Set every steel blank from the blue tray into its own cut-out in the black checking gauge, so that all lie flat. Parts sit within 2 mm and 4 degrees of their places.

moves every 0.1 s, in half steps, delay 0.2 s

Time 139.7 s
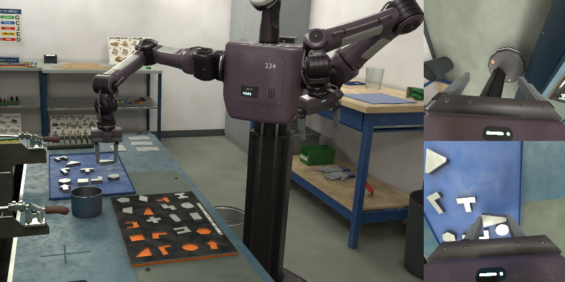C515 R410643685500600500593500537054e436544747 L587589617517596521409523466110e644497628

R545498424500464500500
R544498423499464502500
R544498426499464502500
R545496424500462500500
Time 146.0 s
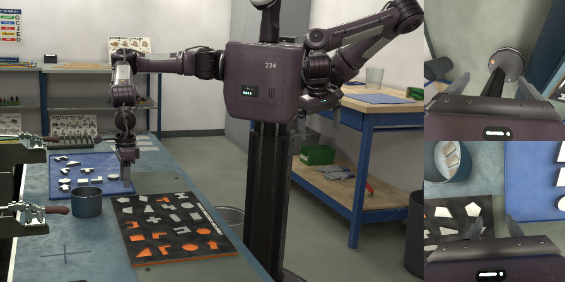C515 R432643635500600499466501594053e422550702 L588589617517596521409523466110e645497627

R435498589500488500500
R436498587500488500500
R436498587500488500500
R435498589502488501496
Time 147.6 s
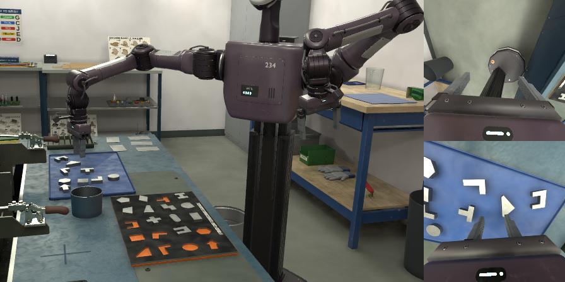C515 R373643712500600500435500576045e434548744 L587589617517596521409523466110e644497627

R433506572
R438514558500496503500
R461522533
R486528512
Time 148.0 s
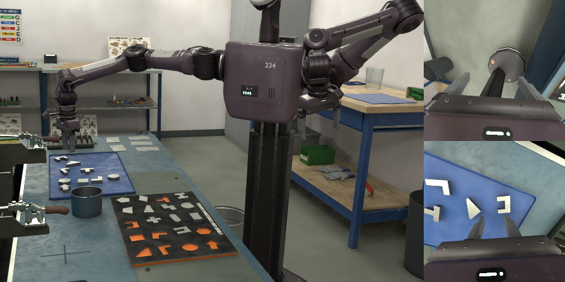C515 R360644726501600499431501572045e430548736 L587589617517596521409523466110e644497627

R499518504
hold
hold
R503498500500500500500
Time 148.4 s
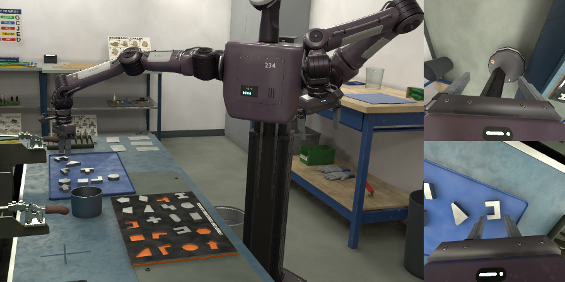C515 R356649729500600500430500572045e426551728 L587589617517596521409523466110e645497628

hold
hold
hold
hold
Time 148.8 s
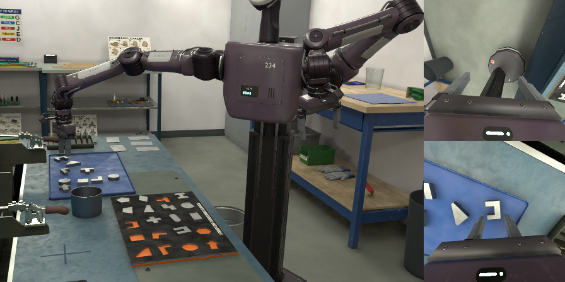C515 R356649729500600500430500571045e426551728 L587589617517596521409523466110e644497627

R504496501
hold
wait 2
R503506500
R506516499
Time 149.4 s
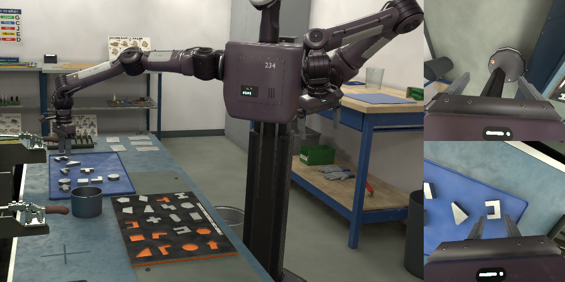C515 R356649729500600500430500572045e426551728 L587589617517596521409523466110e644497627

R506518499
R504514501500500500460
R502506501500500500460
R502502501500500500460
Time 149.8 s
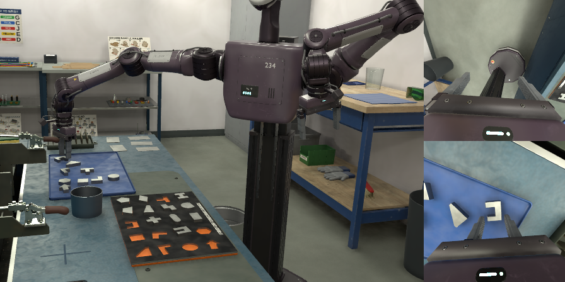C515 R356652729500600500430500572045e426551728 L587589617517596521409523466110e644497627

hold
hold
hold
hold
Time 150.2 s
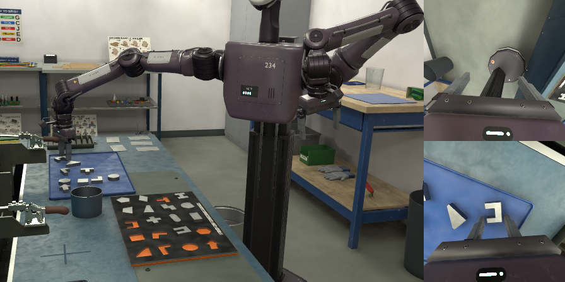C515 R356654729501600500430500571045e426552727 L587589617517596521409523466110e644497627

R503496500499500502460
hold
hold
hold
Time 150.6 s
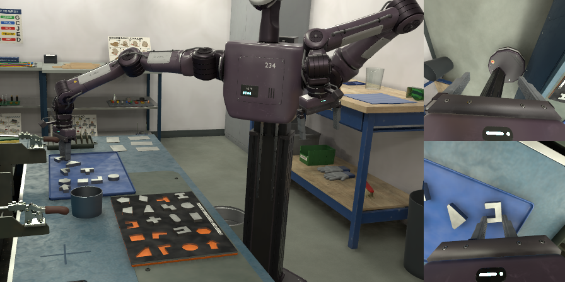C515 R356654729500600500430500571034e426551727 L587589617517596521409523466110e644497627

R503480502
R508464496502502501500
R529456474500512500500
R549456447498524499500
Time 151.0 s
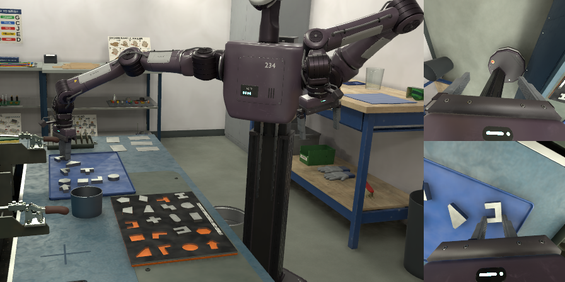C515 R356651729500600500430500572034e427550730 L587589617517596521409523466110e644497627

R563464430500530500500e528494557
R572478419500532500500e526506546
R574490415498534499500
R572496414498534499500
